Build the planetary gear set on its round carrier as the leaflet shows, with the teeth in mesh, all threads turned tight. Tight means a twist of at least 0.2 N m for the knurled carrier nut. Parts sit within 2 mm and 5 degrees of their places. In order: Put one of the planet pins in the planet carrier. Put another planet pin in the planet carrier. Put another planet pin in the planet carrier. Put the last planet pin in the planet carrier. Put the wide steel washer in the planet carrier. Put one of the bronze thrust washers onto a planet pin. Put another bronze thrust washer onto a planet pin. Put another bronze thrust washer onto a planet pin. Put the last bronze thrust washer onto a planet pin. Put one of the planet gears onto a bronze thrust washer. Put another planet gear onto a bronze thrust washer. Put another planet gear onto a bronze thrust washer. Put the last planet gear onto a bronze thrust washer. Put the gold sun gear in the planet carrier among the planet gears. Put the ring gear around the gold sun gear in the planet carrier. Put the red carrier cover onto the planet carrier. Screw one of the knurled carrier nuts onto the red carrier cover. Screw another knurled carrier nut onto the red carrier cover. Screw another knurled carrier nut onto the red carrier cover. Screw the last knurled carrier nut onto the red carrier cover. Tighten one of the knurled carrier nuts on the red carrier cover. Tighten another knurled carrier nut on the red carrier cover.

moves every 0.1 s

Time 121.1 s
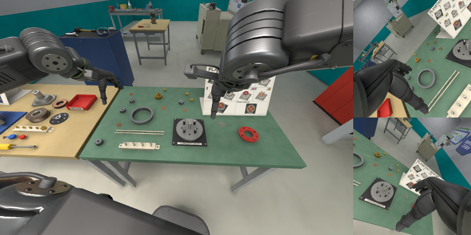C548 R529560319500600500527500596081t513490603i518589604m503590605r489590602l476588586e586496258 L441571346500600500473500404081t513510603i518411604m503410605r489410602l476412586e380539272 E516547

R501499498 L501499498
R501502498 L501502498
R501509499e500509501 L501508498e500509501
R501518499e500518501 L500517499e500518500
R501526499e500525502 L500526499e500526500
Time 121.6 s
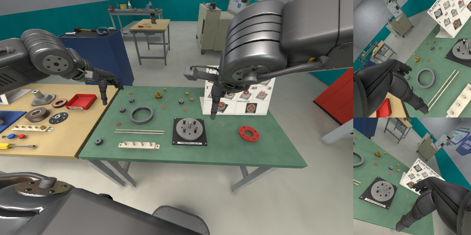C548 R529561319500600500527500596081t513490603i518589604m503590605r489590602l476588586e586496258 L441572346500600500473500404081t513510603i518411604m503410605r489410602l476412586e380540272 E516547

R501528499e500526502 L500529499e500526500
R500528499e499526502 L501527498e500526500
R500527498e499526501 L501526498e500526500
R501526498e500526500 L501525498e500527500
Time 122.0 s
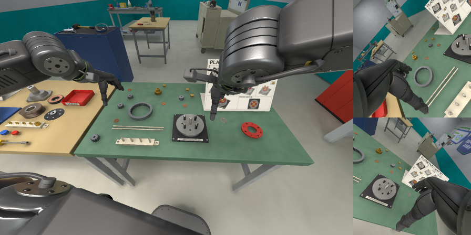C548 R529562319500600499527501596081t513490603i518589604m503590605r489590602l476588586e586496258 L441573345500600500473500404081t513510603i518411604m503410605r489410602l476412586e380540272 E516547

R501523498e500526500 L500523499e500526501
R501517499e501524498 L500518499e500525501
R501509499
hold
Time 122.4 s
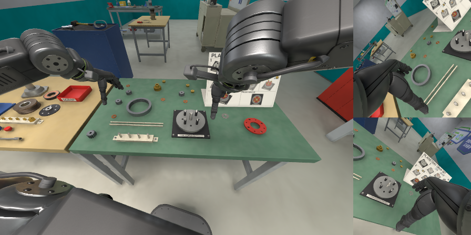C548 R529560319500600500527500596081t513490603i518589604m503590605r489590602l476588586e586496258 L441572346500600500473500404081t513510603i518411604m503410605r489410602l476412586e380540272 E516547

hold
hold
hold
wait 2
Li501500500r500509501l500502501
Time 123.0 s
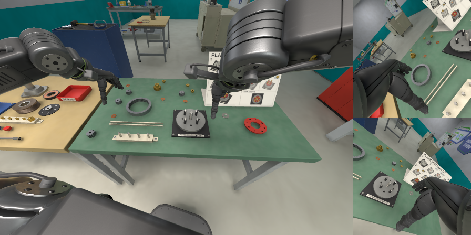C548 R529561319500600500527500596081t513490603i518589604m503590605r489590602l476588586e586496258 L441572346500600500473500404081t513510603i518411604m503410605r489410602l476412586e380540272 E516547

Lm501500500r500536496l502520506
Li502500500m502500500r502554473l505545497
Lr502545457l506552474
Lr502522461l504534460
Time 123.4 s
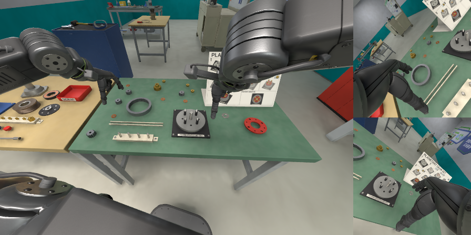C548 R529561319500600500527500596081t513490603i518589604m503590605r489590602l476588586e586496258 L441572346500600500473500404081t513510603i519411604m505410605r491463579l480456584e380540272 E516547

Lr501504479l502512467
Ll500501487
Li500501500r500499496l500499495
R506500497500498500500t500506501i500494501m500494500r500494500l500496502 L505501496500504500500t500494501i500509501m500506500
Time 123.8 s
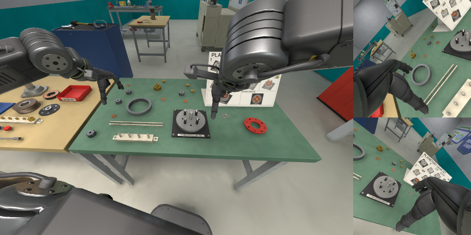C548 R529561319500600500527500596081t513490603i518589604m503590605r489590602l476588586e586496258 L441572346500600500473500404081t513511603i520411604m505410605r492467558l482468552e380540272 E516547

R515501494500496500500t500511501i500489501m500488500r500488500l500491504 L511504492500509500500t500489501i500514501m500512500
R530502490500492500500t500511501i500487501m500488500r500488500 L517511488500515500500t500489501i500514501m500512500r500500499
R544505486500488500500t500512500i500489500m500488500r500489500 L520518486500518500500t500488500i500512500m500512500
R554508483501485500500t500512500i500489500m500488500r500488500l501493503e558531465 L522526485501520500500t500488500i500511500m500512500
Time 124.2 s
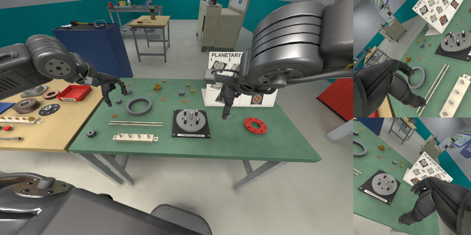C548 R538561316500600500519500598062t513502605i518575606m503577605r490577602l476579590e597500253 L446575343500600500459500409061t513499605i520427606m505423605r492466556l482467550e380542272 E516547

R558512482501483500500t500511500i500490500m500489500r500489500l501489502e559539459 L522532484500521500500t500487500i500511500m500512500
R559515481500484500500t500509500i500496500m500497500r500494500e556546456 L522537484500521500500t500487500i500512500m500512500
R558518481500484500500t500501500i500499500m500498500r500499500l500497500e554558457 L522540484500521500500t500489500i500508500m500512500
R557519479500485499500t500503500i500497500m500498500r500499500l500498500e548566455 L521540485500520500500t500490500i500506500m500505500
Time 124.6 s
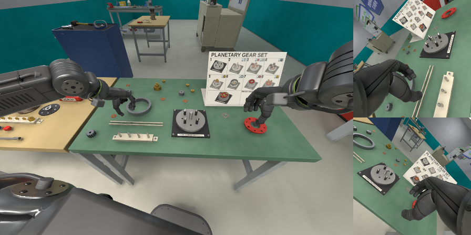C548 R558566310499600500499500600043t513513605i518567606m503568605r490567602l477569592e617516238 L453588338500600500437500422031t513484605i520441606m505438605r492466556l482467550e380544274 E516547

R557520476500486499500t501513498i500491499m500494499e538568451 L521538485500520500500t500497500i500504500m500505500
R555520472499488499500t500501500i500499500m500498500l500498500 L521533485500520500500t500497500m500503500
R553520469499489499500 L521527484500521500500t500498499i500503499m500503499
R552518466499490499500i500504500 L520520486500519500500t501490497i500505498m500506498r500500498l500500499
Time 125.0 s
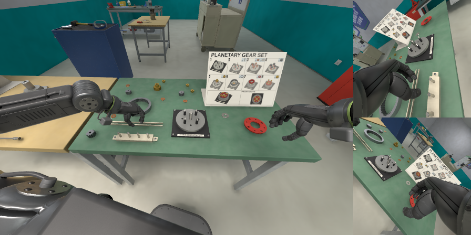C548 R578573301499600501483499599036t513516604i518564605m503565605r490566602l477568592e629540219 L461600333500600500420500440022t513479604i520445605m505443605r492466556l482467550e380553278 E516547

R551517464499490499500 L517514488500517500500t500498500i500501500m500501500r500500499l501500500
R544513468499492499500 L512508492500511500500t500494499i500502500m500503500r500500499l500500499
R534508475e493547476 L506504495500506500500t500492498i499504499m500504499r500500498l500500498
R522503483499497499500e495542492 Lt500503501i500498501m500499501r500500501l500500501
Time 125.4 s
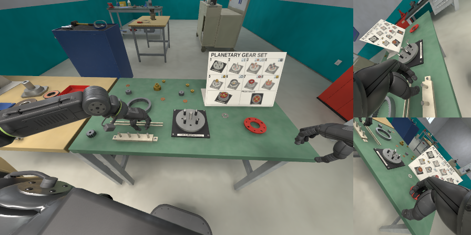C548 R594579290499600501473499596040t513513605i518566605m503565605r490566602l477568592e628562204 L466604330500600500411500454011t513471603i520448605m505447604r492466554l482467549e381561281 E516547

Re498530503 Li500496501m500497501l500500501
hold
R500499499
L499499499
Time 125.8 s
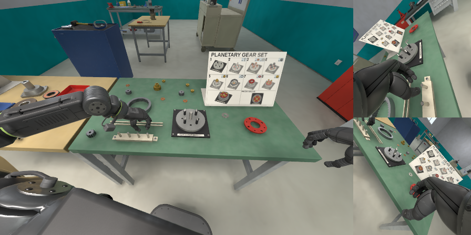C548 R596579288500600500471500596040t513513605i518566605m503565605r490566602l477568592e627570205 L466604330500600500411500454019t513477605i520445606m505444605r492466555l482467550e381561281 E516547

R500499498500500500500
hold
hold
hold
hold
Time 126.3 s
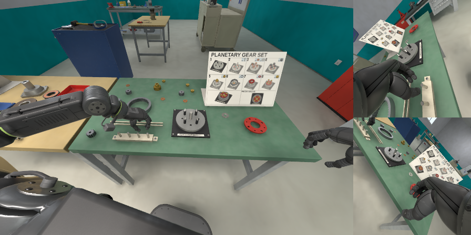C548 R597578288500600500471500596040t513513605i518566605m503565605r490566602l477568592e627570205 L466604330500600500411500454020t513477605i520444606m505444605r492466555l482467550e381561281 E516547

hold
R499499499 L499499498
hold
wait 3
R498500498500500501500
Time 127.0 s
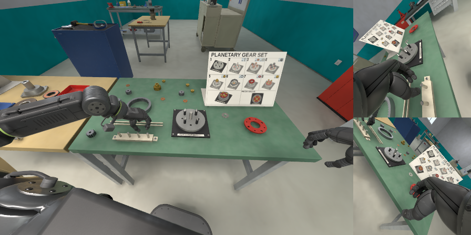C548 R596578288500600500471500596040t513513605i518566605m503565605r490566602l477568592e627570205 L466604329500600500411500454020t513477605i520444606m505444605r492466555l482467550e381560281 E516547

R494499498500500505500
R487498498499501511500e500499496
R478497498499503519500e498498496
R469494497497504527500e499498492
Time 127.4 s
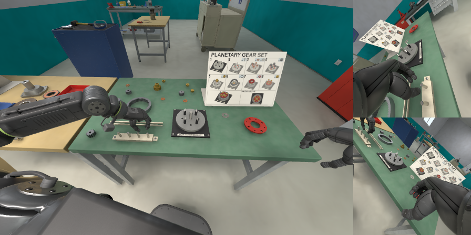C548 R592578288489599499473498596040t513513605i518566605m503565605r490566602l477568592e627569204 L466604329500600500411500454020t513477605i520444606m505444605r492466555l482467550e381560281 E516547

R462488495495506535500e498500492
R457481494492509544500e497500490
R455471494489512552500e496500488
R458460496484515560500e496499486
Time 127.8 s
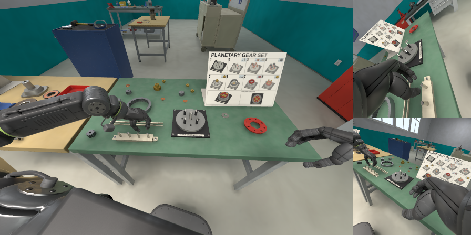C548 R576572286443582495485495599040t513513605i518566605m503565605r490566602l477568592e626569201 L466604329500600500411500454020t513477605i520444606m505444605r492466555l482467550e381560281 E516547

R466450498479517567500e495498485
R479441504472519574500e495496483
R496437511466521579500e495494481
R516439519460523583500e494491481
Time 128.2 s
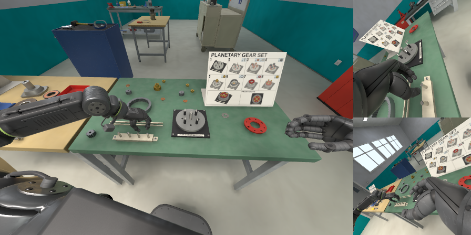C548 R566550288400510499501522598040t513513605i518566605m503565605r490566602l477568592e625568196 L466604329500600500411500454020t513477605i520444606m505444605r492466555l482467550e381560281 E516547

R537449527454524587500e493489483
R556465534450524590500e494486482
R570489537447525592500e494482485
R576517535445526593500e495479485
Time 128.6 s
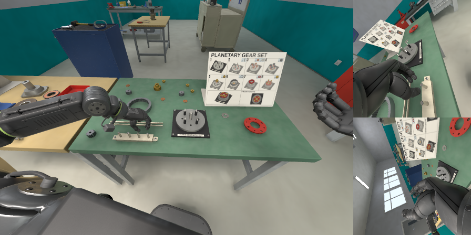C548 R584534300445430546477565572040t513513605i518566605m503565605r490566602l477568592e623563190 L466604329500600500411500454020t513477605i520444606m505444605r492466555l482467550e381560281 E516547

R575544528445528592500
R566569516444530591500
R553585501445532587500
R539584487449534583500
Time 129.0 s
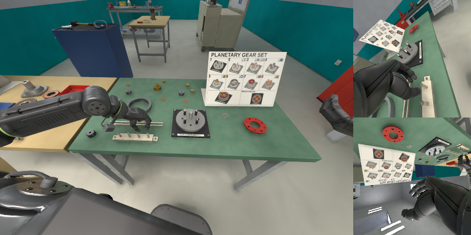C548 R611555310536470588426549547040t513513605i518566605m503565605r490566602l477568592e621554186 L466604329500600500411500454020t513477605i520444606m505444605r492466555l482467550e381560281 E516547

R527567477455535577500e498478499
R515546472462536571500e499480501
R503530470467535565500e499480503
R492519470470533558500e500484503
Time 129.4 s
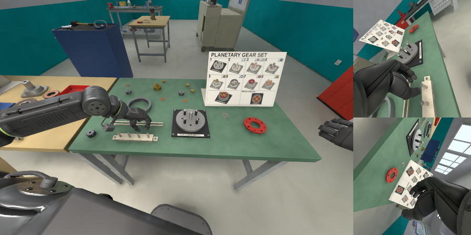C548 R619578300557557559426506567040t513513605i518566605m503565605r490566602l477568592e620547186 L466604329500600500411500454020t513477605i520444606m505444605r492466555l482467550e381560281 E516547

R484511470473530551500e499486503
R478504472475525545500e500490504
R476500475478521538500e499489503
R477496479481517531500e500491504
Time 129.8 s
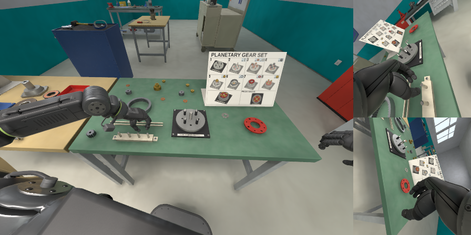C548 R611582289525595520453494588040t513513605i518566605m503565605r490566602l477568592e620543187 L466604329500600500411500454020t513477605i520444606m505444605r492466555l482467550e381560281 E516547

R480495483484513524500e500493503
R484494487488510518500
R490496491492506512500
R495497495496503506500
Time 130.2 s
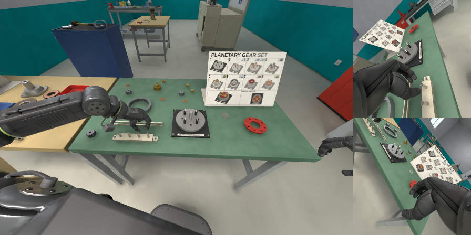C548 R604580283502600501466499594040t513513605i518566605m503565605r490566602l477568592e620540188 L466604329500600500411500454020t513477605i520444606m505444605r492466555l482467550e381560281 E516547

hold
hold
hold
L502508500
L503516500500500499500
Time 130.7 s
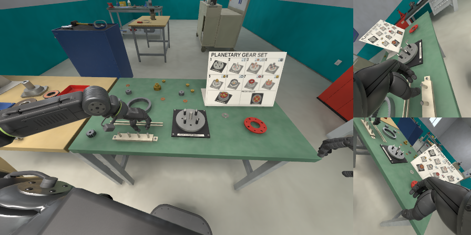C548 R604580283500600500467500594040t513513605i518566605m503565605r490566602l477568592e620541188 L466604330500600500411500454020t513477605i520444606m505444605r492466555l482467550e381561281 E516547

L504521500
L503520500
L501519499
L500516499
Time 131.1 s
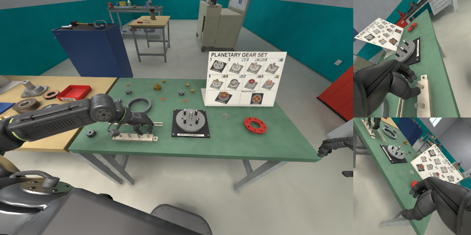C548 R604580283500600500467500594040t513513605i518566605m503565605r490566602l477568592e620541188 L467612330501600500411500454020t513477605i520444606m505444605r492466555l482467550e382565282 E516547

L500510499
L500505499
hold
Lt500496500i500504500m500503500
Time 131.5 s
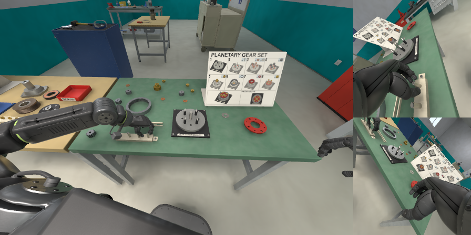C548 R604580283500600500467500594040t513513605i518566605m503565605r490566602l477568592e620541188 L467615330501600500411500454020t513477605i520444606m505444605r492466555l482467550e382566282 E516547

Lt500494500i500506500m500505500
Li500506500m500505500
Lt500495500i500506500m500506500
Lt500495500i500506500m500501500
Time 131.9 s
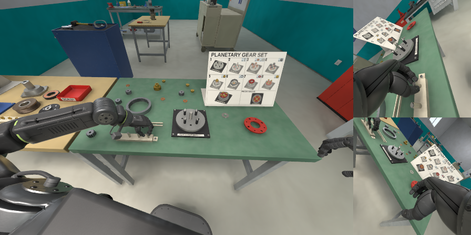C548 R604580283500600500467500594040t513513605i518566605m503565605r490566602l477568592e620541188 L467615330500600500411500454009t513471605i520451606m505448606r492466555l482467550e382566282 E516547

Lt500495500i500506500
Lt499495500i500506499
Lt499495500m500500499
Lt500497499m500504499
